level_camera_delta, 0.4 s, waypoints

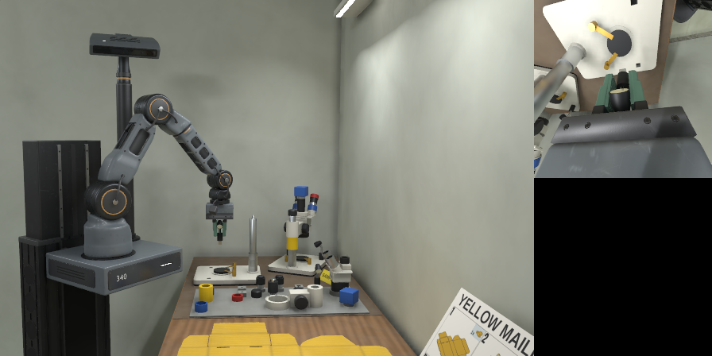R -165 341 1684, 0 100 -1, -100 0 -7, 20. Base. Camera 1306, 0 9 100, 100 -1 0

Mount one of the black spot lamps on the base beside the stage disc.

R462578549501500500480 B500500500
